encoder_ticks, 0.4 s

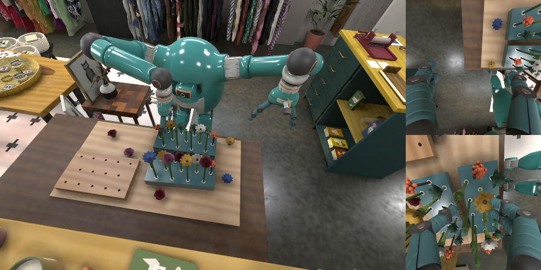R joints 137 47 -92 99 -60 82 80, 429 -11 198, 0 1 -100, -100 6 0, 58, tips 0 -38 145, 12 37 146, -12 37 146. L joints 136 94 -84 91 -66 115 -60, 426 395 324, 0 0 -100, 0 -100 0, 126, tips 0 75 145, 12 -74 147, -12 -74 147. Torso joints 432. Base. Camera 934 208 823, -61 -8 -79, -19 98 5
3612,2580,1006,3177,1370,2981,2961,58,0,-38,145,12,37,146,-12,37,146,3598,3121,1089,3084,1298,3357,1368,126,0,75,145,12,-74,147,-12,-74,147,432,0,0,2048

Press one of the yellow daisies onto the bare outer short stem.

3593,2570,998,3156,1353,2974,2944,59,0,-39,145,12,38,146,-12,37,146,3598,3120,1089,3084,1298,3357,1368,126,0,75,145,12,-74,147,-12,-74,147,432,0,0,2048
